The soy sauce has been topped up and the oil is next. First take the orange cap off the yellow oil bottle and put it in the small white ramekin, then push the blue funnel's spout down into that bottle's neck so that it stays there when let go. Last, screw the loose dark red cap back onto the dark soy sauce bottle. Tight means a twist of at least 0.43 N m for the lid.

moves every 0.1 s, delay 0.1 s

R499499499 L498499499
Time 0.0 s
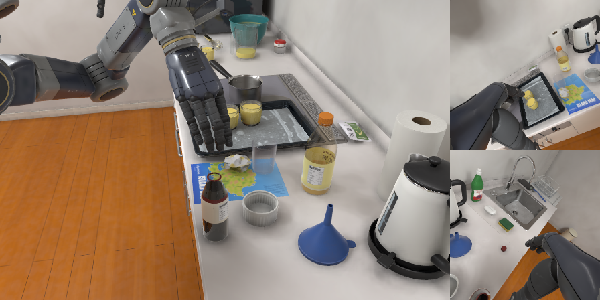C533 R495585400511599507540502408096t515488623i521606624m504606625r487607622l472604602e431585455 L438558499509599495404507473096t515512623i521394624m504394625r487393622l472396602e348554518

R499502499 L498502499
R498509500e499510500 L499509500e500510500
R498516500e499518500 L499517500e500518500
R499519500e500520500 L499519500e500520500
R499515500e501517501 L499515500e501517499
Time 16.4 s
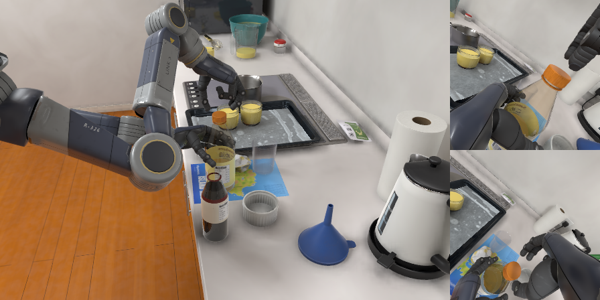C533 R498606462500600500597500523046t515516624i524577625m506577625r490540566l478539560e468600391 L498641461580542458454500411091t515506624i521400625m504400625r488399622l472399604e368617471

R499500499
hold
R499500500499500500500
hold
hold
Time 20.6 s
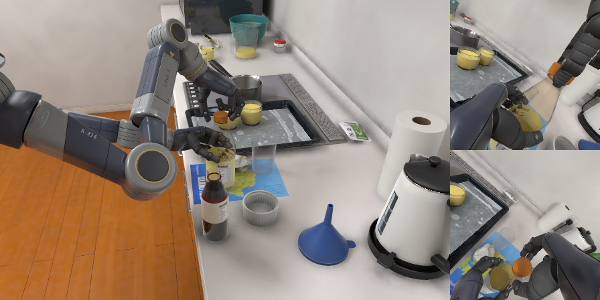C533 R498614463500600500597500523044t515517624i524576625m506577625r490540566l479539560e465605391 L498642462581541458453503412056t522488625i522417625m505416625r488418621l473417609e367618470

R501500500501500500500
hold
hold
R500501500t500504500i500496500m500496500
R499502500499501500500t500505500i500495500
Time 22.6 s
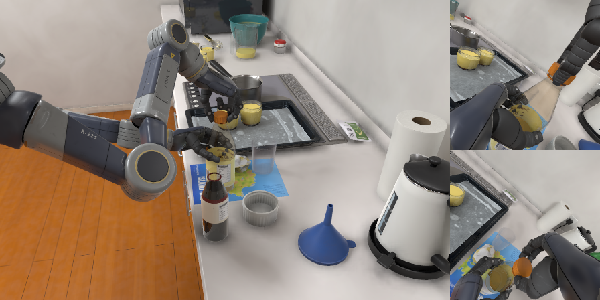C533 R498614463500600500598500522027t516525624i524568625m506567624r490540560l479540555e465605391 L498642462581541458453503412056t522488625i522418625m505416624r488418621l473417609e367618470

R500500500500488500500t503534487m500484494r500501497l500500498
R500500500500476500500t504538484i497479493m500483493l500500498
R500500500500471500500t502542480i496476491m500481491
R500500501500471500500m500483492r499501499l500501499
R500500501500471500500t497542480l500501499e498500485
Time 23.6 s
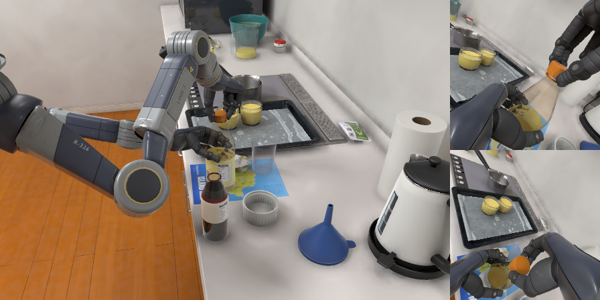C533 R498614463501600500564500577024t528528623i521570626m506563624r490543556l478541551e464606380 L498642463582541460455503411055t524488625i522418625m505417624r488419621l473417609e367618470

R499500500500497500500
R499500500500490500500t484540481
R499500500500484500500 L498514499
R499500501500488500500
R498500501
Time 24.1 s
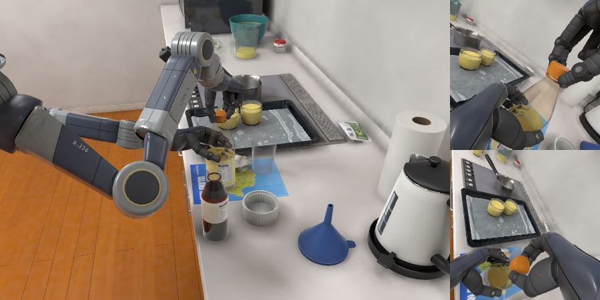C533 R499614463501600500553499585023t528528623i521570626m505562623r490543556l478541551e464606379 L498642463582541460455503411055t524487625i522418625m505417624r488419621l473417609e367618470

hold
hold
R498500500499490500500m500489495
R498500500499483500500
R498500500500488500500
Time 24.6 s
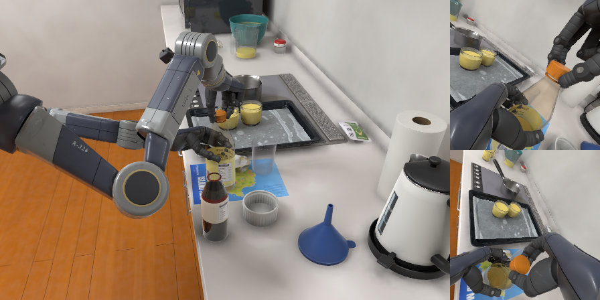C533 R498614463501600500545500589022t528528623i521570626m505561623r490543556l478541551e464605379 L498642463582541460455503411055t525487625i521418625m505416624r488419621l473417609e367618470

Ri500471489
hold
hold
R499500500499489500500
R499500500499483500500t483539480i498472490m502490495
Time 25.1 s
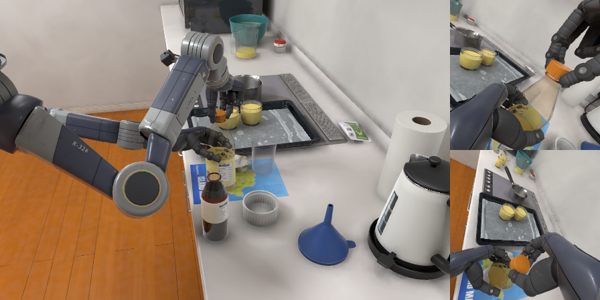C533 R498614463501600500540499591022t529529623i522571626m504561623r490543556l478541551e464606379 L498642463582541460455503411055t525487625i521418625m504417624r488419621l473417609e367618470

R498500500500487500500e503495500
R498500500 Le501498503
Ri499471489m501492496
hold
R498500500499496501500
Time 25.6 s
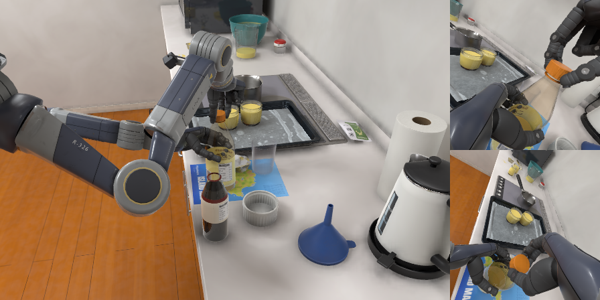C533 R499614463501600501527499596021t532530623i522571626m505560623r490543556l478541551e464604379 L498643463582541461456503410054t525487625i521418625m504417624r488419621l473417609e367617470

R498500500499490501500
R497500500499484500500
R497500500500487500500
Rt490535482m500494498
Rt513521490i497477492m499487495
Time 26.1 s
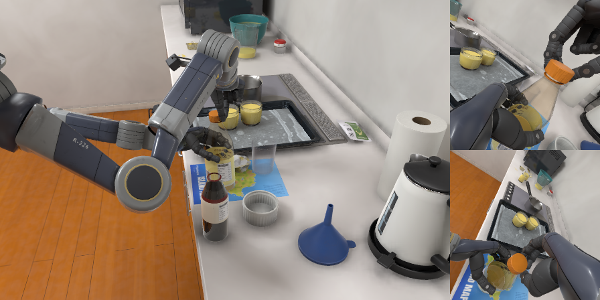C533 R498614463501600501512499599000t506552614i523558623m507559622r490543556l478541551e465603380 L497642461581541459454503411055t523489625i522420625m505417624r488418621l473417609e367618470

Rt511512495m498482492
Rt510512495i498485494m498480490
Rt509513493i498484493m499478489
Rt509513493
Rt508513493i497484493m501477488
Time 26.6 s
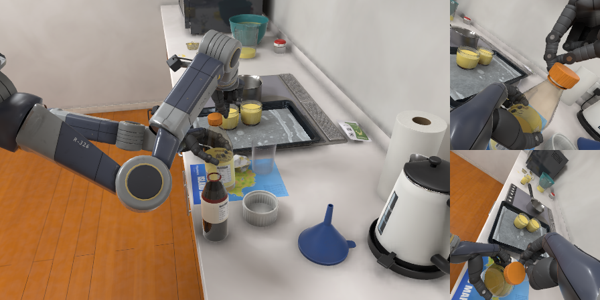C533 R498614464501600501511499599000t511558613i521552623m504560625r490543556l478541551e465603380 L498642461581541458453504412055t522489625i522420625m505418624r488418621l473417609e367618470

Rt508514492i498483492
Rt508515492i497482492m501476487
Rt506509496i497487494m501479489r500501498l500501498
R499499499t504502501i498491497m501483492
R501499500t502494504i500493497m502495498r500501498
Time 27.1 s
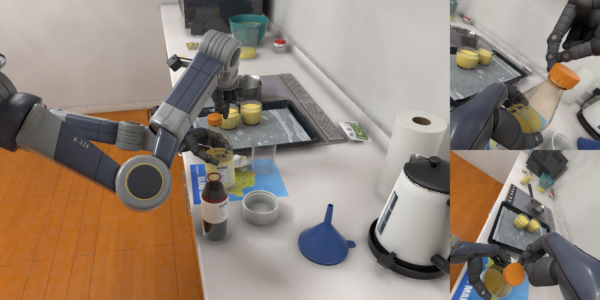C533 R498614464500600501511499599000t513560614i521551624m503551622r490544555l478542550e465603380 L498642461581541458453504412055t522490625i522421625m505418624r488418621l473417609e367618470

R501499500t502487507i502496498m503499500r499501498l500501498
R499499499499500500500t499479509i501501500m501502501l500501499
Rt498480508m500502501r500500502l500499502
R499500500500500500500t497480508i500500501r500499504l501498504 L499500500500500500500
Rt497480507i500500501r500498505l501498504
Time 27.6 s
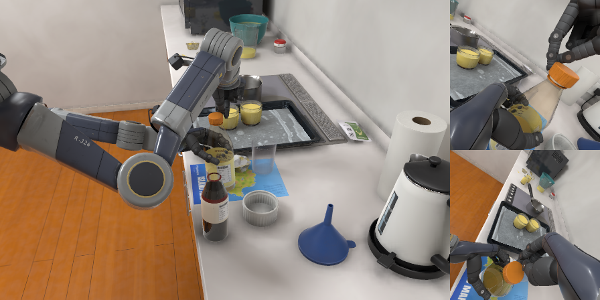C533 R499614464501600501511499599000t516558616i525553625m505553625r490544554l477542550e466602381 L498642461581541458453503412055t522489625i522420625m505418624r488418621l473417609e367618470

Ri501501501r500498504l501499503
Rt497482506i501501501l501499502
Rr500500502
R498498499t498494502i499496498m500497498l501500502 L499501501
R499495499t497482508i500501501m501499502r500499507l500499506
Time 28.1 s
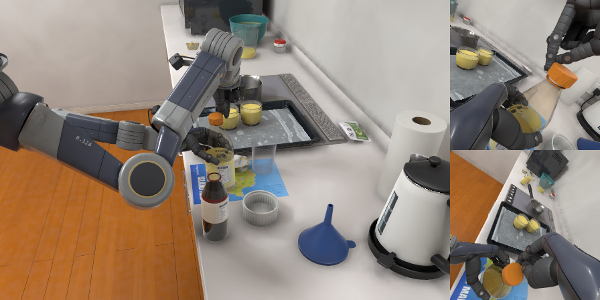C533 R499614465501600501510499599000t516555615i526552626m505551624r490541559l479540554e466602381 L498642461581541458453504412055t521489625i521420625m504418624r487418621l473417609e367618470

R500491500t498475508i500512501m501512502r500499503l500499503
R499485500t498467508i500519501m501521501r500500502l500500502 Lt501449484i499527494
R498484499500503500500t498463506i499523499m500523500r500500502l500500502
R498490497500509500500t500468503m500517500r500500502l500500502
R498496498500517500500t500486501i499509499
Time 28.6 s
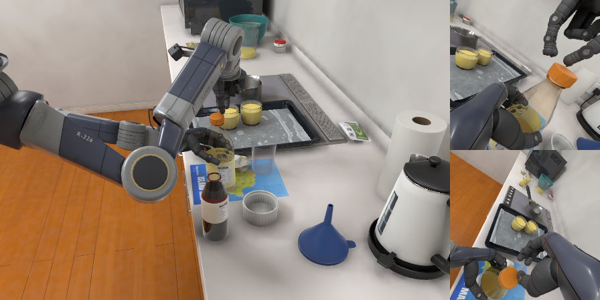C533 R499608465500600501512499599026t514527623i526569626m506568625r490541564l478539558e467599382 L498642461581541459453504412055t522488625i521419625m504417625r487418621l473417609e367618470

R497498498500525500500t501498501i498502500l501500500
R497497498500530500500t501504501e499500497 Lt499451484i500529493m501515497
R496497498499531500500i499500500
R496497498499531500500t500502500
R497497499500531500500
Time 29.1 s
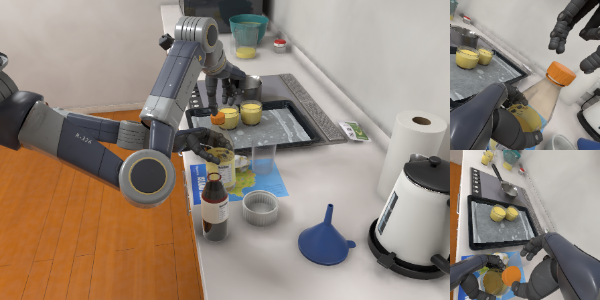C533 R498607463500600500561500580046t515516625i523577626m506577625r490541566l479539560e467600381 L498642461581541458453503412055t522488625i521419625m504417625r487418621l473417609e367618470

R497497499500532500500
R496497499500532500500e506491515
R496497498500530500500
R497497498500524500500
R498497499500517500500
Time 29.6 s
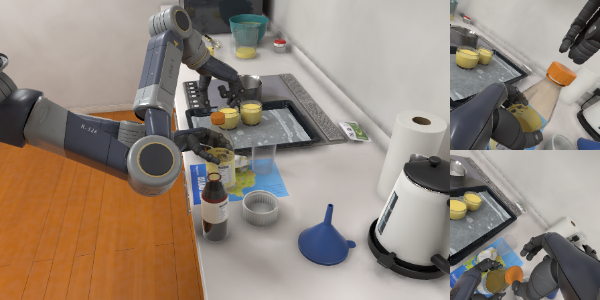C533 R497606463500600500595500533046t515516625i524577626m506577625r490541566l479539560e469597389 L498642461581541458453503412055t522488625i521419625m504417625r487418621l473417609e367618470

R498499500499508500500
R498500500499502500500 Lt498451484
hold
hold
hold
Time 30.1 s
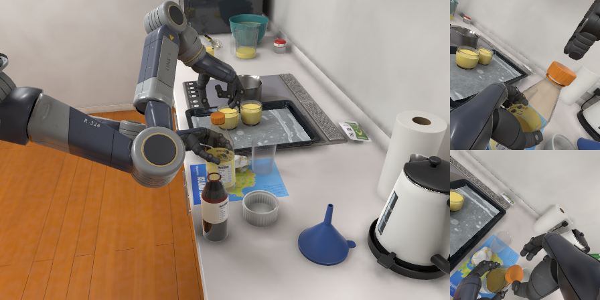C533 R497605462500600500598500522046t515516625i524577626m506577625r490541566l479539560e469596391 L498642461581541458453503412055t522488625i521419625m504417625r487418621l473417609e367618470

hold
R498499500
R497499499
hold
hold
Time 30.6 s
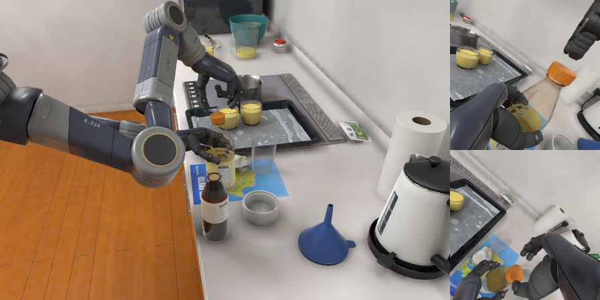C533 R497605462500600500598500522046t515516625i524577626m506577625r490541566l479539560e469596391 L498642461581541458453503412055t522488625i521419625m504417625r487418621l473417609e367618470

L498502501
L498505501499500501500t497451484
L497509502
L496513502499499502500
L496515503
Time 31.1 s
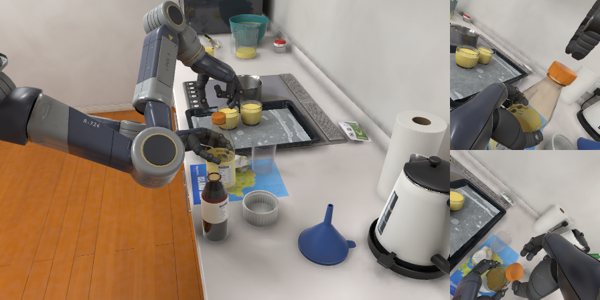C533 R497605462500600500598500522046t515516625i524577626m506577625r490541566l479539560e469596391 L498643461581540457453502412055t523488625i522419625m505417625r488418621l473417609e367617470

L496516503t498450483m499514497r500508500
L495516503499499503500
L495516503499499503500
hold
hold
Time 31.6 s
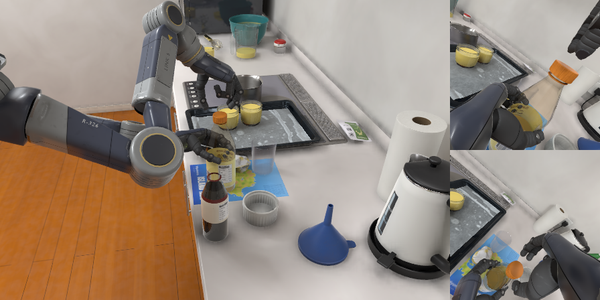C533 R497605462500600500598500522046t515516625i524577626m506577625r490541566l479539560e469596391 L499643462581541457453502412054t526487625i523419625m505417625r488418621l473417609e368617470

R500504500t500501500i500499500 L495515502
R501509500m500499500
R501514500
R502516500
R501515499
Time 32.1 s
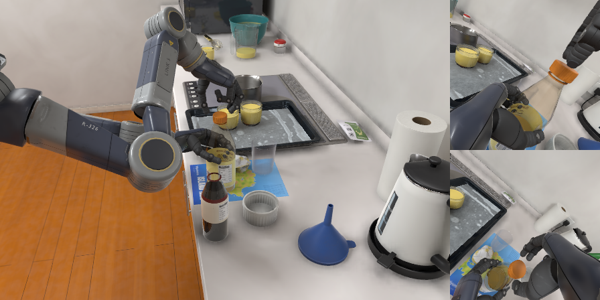C533 R497610462500600500598500522044t515517625i523577626m506577625r490541566l479539560e468600389 L498643462581541458453502412054t526487625i523419625m505417625r488418621l473417609e368617470

R501511499501499500500
R500506500
R500501500500500500500
hold
hold
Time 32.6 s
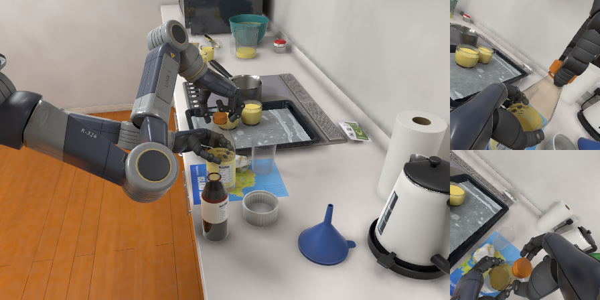C533 R498614462500600500597500523044t515517625i523577626m506576625r490541566l479539560e466603388 L498643462581541458453502412054t526487625i523419625m505417625r488418621l473417609e368617470

hold
hold
R500500501
R501500501
hold
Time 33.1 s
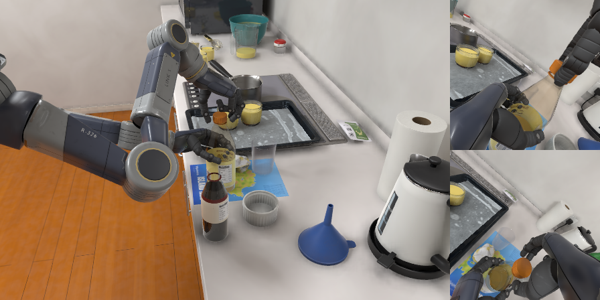C533 R498614462500600500597500522044t515517625i523577626m506576625r490541566l479539560e466602388 L498643462581541458453502412054t526487625i523419625m505417625r488418621l473417609e368617470

hold
hold
Rt500505500i500494500m500495500
R499500500
Rt500505500i500494500m500495500
Rt500505500i500494500m500495500
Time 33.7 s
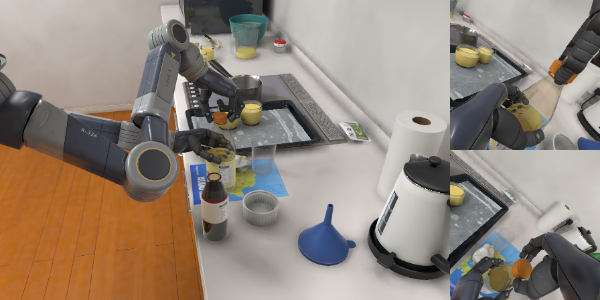C533 R498614462500600500597500522034t515522625i523571626m506572625r490541566l479539560e466602388 L498643462581541458453502412054t526487625i523419625m505417625r488418621l473417609e368617470

Ri500494500m500495500
Rt500499500i500497500m500495500
Ri500499499m500495500
Rt500512497i499493498m500496498
R499500500t503532490i498484495m500489495r500500498l500500498
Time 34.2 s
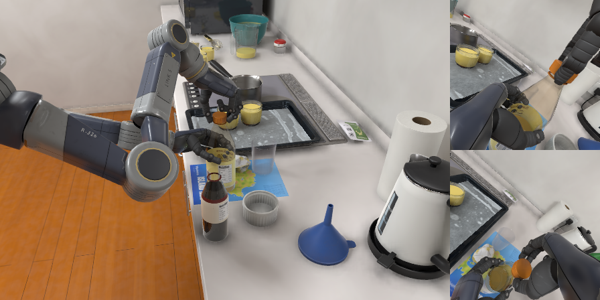C533 R498614462500600500597500522030t515522625i524567625m506566625r490541566l479539560e466602388 L498643462581541458453502412054t526487625i523419625m505417625r488418621l473417609e368617470

Rt504540485i498480494m500485493r500500497
Rt504537485l501500497
Rt504536486m499484493r500500497
Rt504538484i496479492m499483492r500500497l501500498
Rt505542481i495476491m499481491l500500498
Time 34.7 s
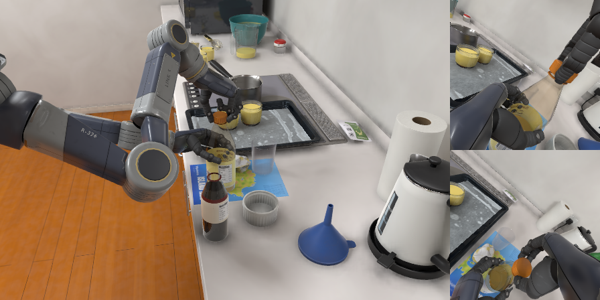C533 R498614462500600500597500522026t516525624i525567626m506566625r490541561l479539556e466603388 L499643462581541458453502412054t526487625i523419625m505417625r488418621l473417609e368617470

Rt505544478i495475490m499480490r500500497l500500498
Rl500500498
R500499500500498500500t505544479r500501497l500501498
R500499500500489500500e500498490
R499499500500478500500
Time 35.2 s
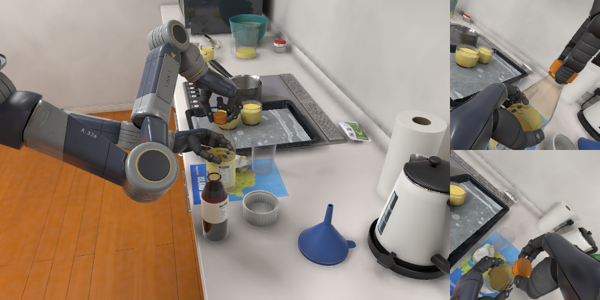C533 R498614462500600500596500529026t517525624i524567626m506566624r490541558l479540553e466602386 L499643462581541458453502412054t526487625i523419625m505417625r488418621l473417609e368617470

R500499500500473500500t505548475i496473489m499478490r499501498l500501498
R500499501500473500500t502548475i496472489m500480490
R499499501500473500500t498548475m501482491r500501499
R499499501501474500500l500501500e498500487
R499499500501483500500
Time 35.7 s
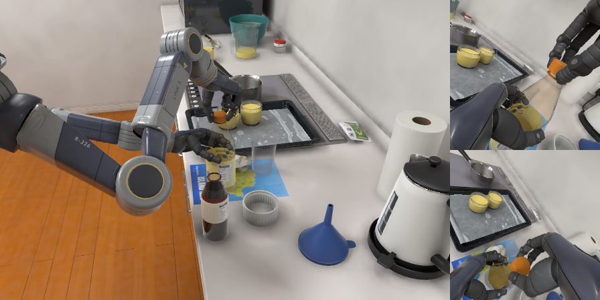C533 R498614462500600500570500571022t529527624i528567626m505561624r490542556l478541551e465603378 L498643462581541459454502411054t527487625i523419625m505417625r488418621l473417609e368617470

Rt489546475i491471488m500484492r500501500
R498499501500498500500
R498499501t486546475i490472488m500485492
R499499500500497500500
R499499500500491500500t487544476m501482490
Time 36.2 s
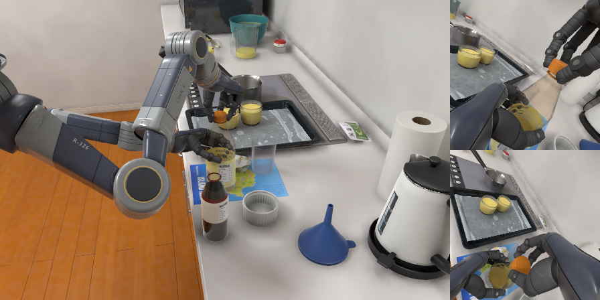C533 R498614462500600500567500575019t528529623i535564625m503562624r490543556l478542551e465603378 L498643462582541459454502411054t527487625i523418625m505417625r488418621l473417609e368617470

R499499500500485500500
R500499500500488500500t486543476m503481489
Rt485542477i485473488m503480489
Rm502481490
R498499501i484470487m499484492
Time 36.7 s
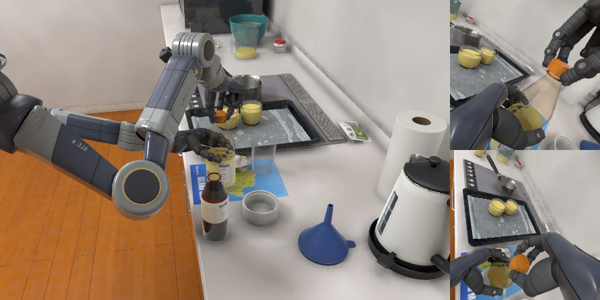C533 R498614462500600500556500583021t528529623i536567626m507562624r490543556l478542551e464604377 L498643462582541459455502411054t527486625i523418625m504417625r488418621l473417609e367618470

R498499501500497500500
R499499500500492500500i487467486m501482491
R500499499500488500500t491542477i495468486m502475487
R501499499500491500500
hold
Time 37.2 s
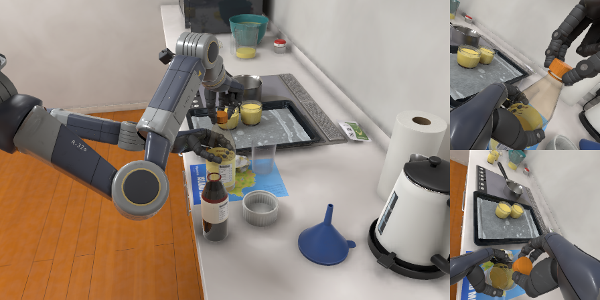C533 R498614462500600501546500589022t521530623i523569626m499566625r490543556l478542551e464604377 L499643462581541459454502411054t527486625i523418625m504417625r488418621l473417609e368617469

Rm505475486
R501499499
R501499499499497500500
R501499499499489500500t491545476i498472488m500477488
R501499499500482500500i498474489m497480490
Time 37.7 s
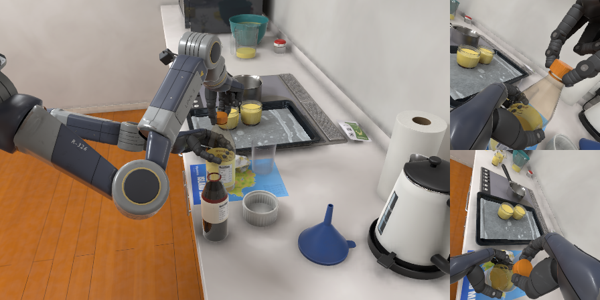C533 R498614463499600500539500592024t520526624i520564625m509566624r490543556l478542551e465603377 L498643461581541459454503411054t527487625i523418625m504417625r488418621l473417609e368617469

R502499498500487499500
R502499498500495499500
Ri502475490m499478490
hold
R500500500500500500500
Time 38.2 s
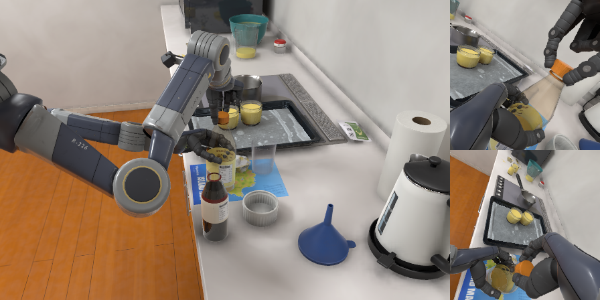C533 R497614463500600500528500596019t519528624i527558624m508568625r490543556l478542551e465603377 L499643461581541459454503411054t527486625i523418625m504417625r488418621l473417609e368617469

Ri494486493m497475488
Ri494491496m497473487
Rt495542477m499471486
Rt497541478m503469483
Rt499539480i498492496m505468482
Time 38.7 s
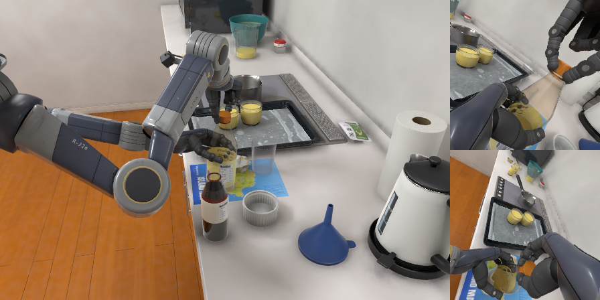C533 R497614463500600501528499596016t514531623i523554622m501570626r490543556l478542551e465603377 L499643462581541458453502412054t528485625i523417625m504416625r488417621l473417609e368617469

R503500497499501500500t497520493i499496498m502484494
R504500496499503500500t501499500i500501500m496499500
R505500496499505500500t501498500i501503501m496502501
R504500497499505499500t500498500i501504501m495502500
R503500498500505499500t499497500i500504501m496503500
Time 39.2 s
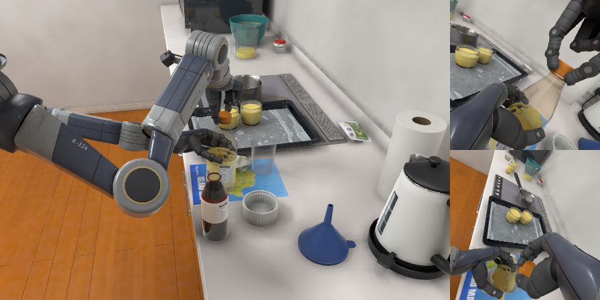C533 R497614463500600500532500595021t514528623i523555622m501573626r490543556l478542551e465603377 L499643461581541458453502412054t528485625i523417625m505416625r488417621l473417609e368617469

R503500498500506500500t500490500i501514502m499508499r500499502l500499502
R504500498500506500500t501489501i500521502m503510499r500497504
R503501498499506500500i501524502m505508499r500498506l501498505
R501501499499516500500t501497501i498518501m505500500r500500504l500499504
R500501500500531500500i499504500m503495500r500500503l500500503
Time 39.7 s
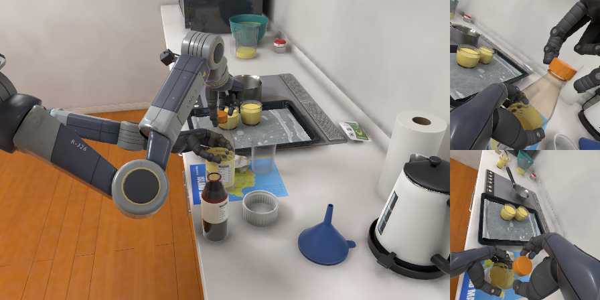C533 R498614462500600500543500590049t514517624i524579625m503583625r490541561l478540555e464603377 L498643462581541458453502412054t527485625i523417625m505416625r488417621l473417609e368617470

R500501500500540500500i500496500m502493500r500500502l500500502e502499508
R499500500499543500500i501493500r500500502
R499499500499543500500r500500502l500500501
R500500501500543500500r500500502l500500501
R500500501500532499500
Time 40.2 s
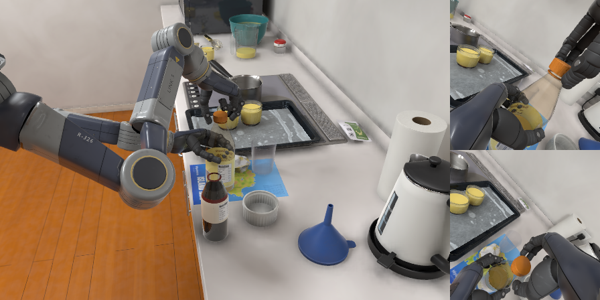C533 R498614462499600500593501536044t515517624i524577625m506576625r490541565l478540558e466603384 L498643462581541458453502412054t527485625i523417625m505416625r488417621l473417609e367618470

R499500500499514499500l501499502e503494510
R500500499499503500500
Rr500499501
hold
R499500501
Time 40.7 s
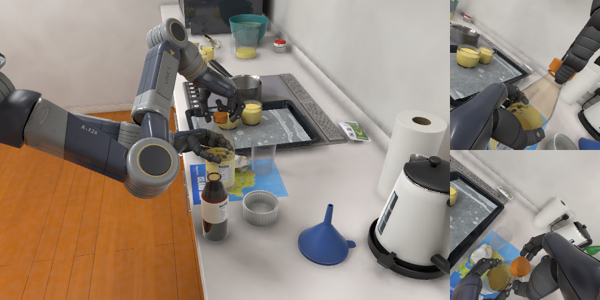C533 R498614462500600500599500515044t515518624i524576625m506576625r490540566l479539560e467601389 L498643462581541458453502412054t527485625i523417625m504416625r488417621l473417609e367617470

hold
R499501502
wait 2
Rt500501500
R500500501t500505499i499498500m500498499r500500499
R501500502t501517497i499492499m500492498r500500497l500500498
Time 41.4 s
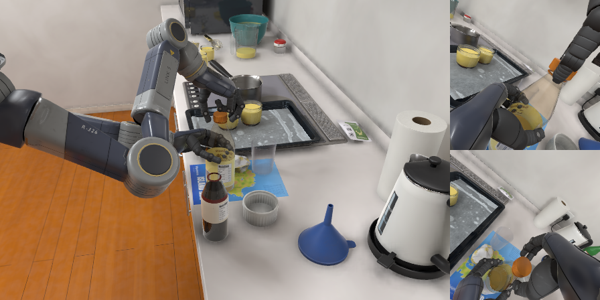C533 R498614462500600500599500516043t515518624i524576625m506576625r490540566l479539560e467601390 L498643462581541458453502412054t527485625i523417625m504416625r488417621l473417609e367617470

R501500502t500504500i500496500m500496500r500501500l500500499
Rt500496501i500496501m500497501r500500501
Ri500502501m500497502l500500501
hold
Rt500499500m500495500
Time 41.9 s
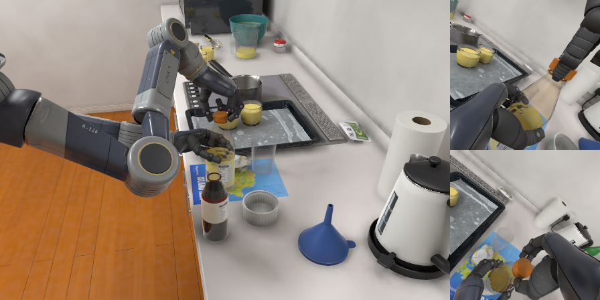C533 R498614463500600500599500516035t515520624i523572626m506570626r490540566l479539559e467601390 L498643462581541458453502412054t527485625i523417625m504416625r488417621l473417609e367617470

Rm500494500
Rt501509499i500495499m500495498
Rt502527493i499486497m500488495r500500498l500500498
Rt504540485i498479494m499482491r500500497l501500497
Rt503531489i499487496m499483492
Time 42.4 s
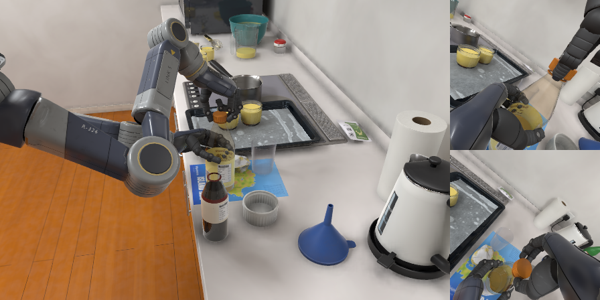C533 R498614463500600500599500516028t515524624i523568625m506567626r490540565l478539558e467601390 L498643462581541458453502412054t527485625i523417625m504416625r488417621l473417609e367617470

Rt503528491m499484493r500500497l501501497
Rt504532488i498486496m500482492r500500497
Rt504536485i497484495m500480491l500500498
Rt505540482i497482494m499478489r500500497l500500498
Rt504534486i498485495m499481491l500500498
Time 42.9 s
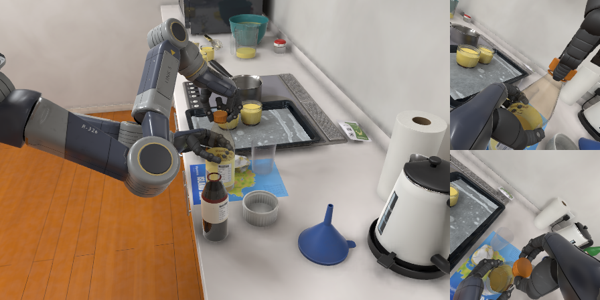C533 R498614463500600500599500516027t515525624i523568625m507566625r491540561l479540555e467601390 L498643462581541458453502412054t527485625i523417625m504416625r488417621l473417609e367617470

Rt503529489i498487496m499483492r500500497l500501498
Rt504533486i498485495m500481491r499501498l500501498
R501499499t504533487r499501498
Rt504530489i498487496m499483492l500501499
Rt503530489r500501499l500501499
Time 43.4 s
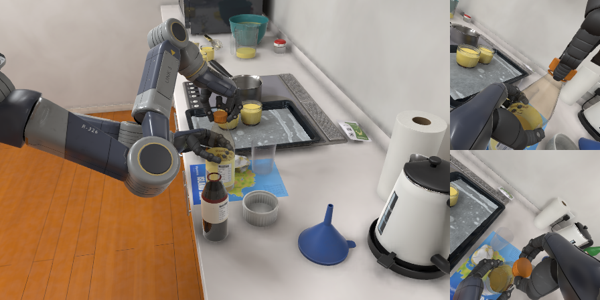C533 R498614463500600500599500516027t515525624i524568625m507566625r490540557l479541552e467601390 L498643462581541458453502412054t527485625i523417625m504416625r488417621l473417609e367617470

Rm498484493
Rt503532488i498486496m499483492r500502499
R500499500500495500500t504538483i498482494m499479490
R500499500500484500500t505542480i498480493m499477489
R500499500500477500500t504539483i498482494m499479490
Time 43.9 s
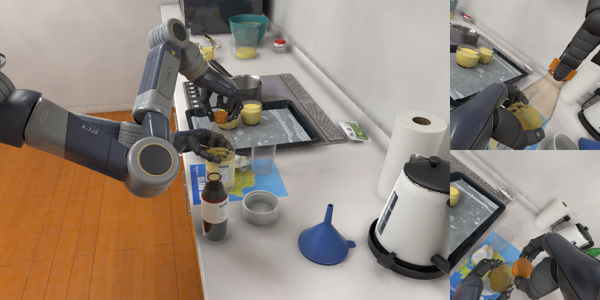C533 R498614463500600500597500522026t516525624i523568625m506566625r490542556l478542551e467602388 L498643462581541458453502412054t528485625i523417625m504416625r488417621l473417609e368617470

R500499500500475500500t503539482i498481494
R499499500501474500500t500541481i498480493m501480490e497502483
R499499501501474500500i498479493
R499499501500480500500t493540481m501482491
R499499501500490500500
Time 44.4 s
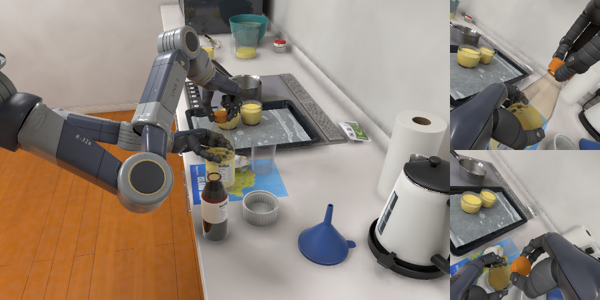C533 R498614463500600500577500564023t526527623i522569625m503561624r490542556l478542551e465603380 L498643462581541459454502411054t528485625i523417625m504416625r487418621l473417609e367617470

R499499500t488539481i499477492m502484491
hold
Rt485540481m500484492
R499499501500494500500t487545476i499474490m500481490
R499499501500485500500t487546474i499473489m500480489
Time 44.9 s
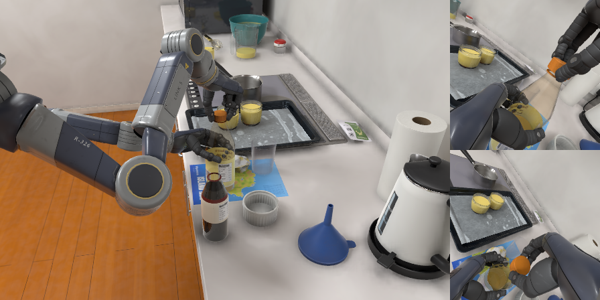C533 R498614463500600500574500567023t528527623i522569625m505562624r490542556l478542551e465604379 L498643462582541459454502411053t528485625i523417625m504416624r487418621l473417609e367618470

R499499500500484500500
Rt485548473i496475490m497483490
Ri495476491m496485493
Rt490547473i496474490m497485492 L498514499
Rt496542477i497471489m500485492
